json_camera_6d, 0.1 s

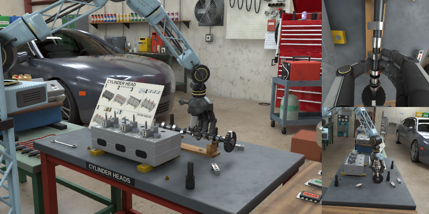R 175 119 1514, 8 95 31, 63 -29 72, 11, tips 0 -17 175, 30 23 178, 0 16 178, -30 30 178. Camera 524, 0 -98 -21
{"arm": {"position": [0.175, 0.119, 1.514], "rotation": [-0.775, -0.139, 0.617, 0.628, -0.288, 0.723], "gripper": 0.011, "thumb": [0.000, -0.017, 0.175], "index": [0.030, 0.023, 0.178], "middle": [0.000, 0.016, 0.178], "ring": [-0.030, 0.030, 0.178]}}

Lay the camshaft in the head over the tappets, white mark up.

{"arm": {"position": [0.156, 0.071, 1.496], "rotation": [-0.775, -0.137, 0.618, 0.628, -0.280, 0.726], "gripper": 0.000, "thumb": [0.000, 0.018, 0.153], "index": [0.030, 0.002, 0.169], "middle": [0.000, -0.006, 0.168], "ring": [-0.030, 0.009, 0.171]}}
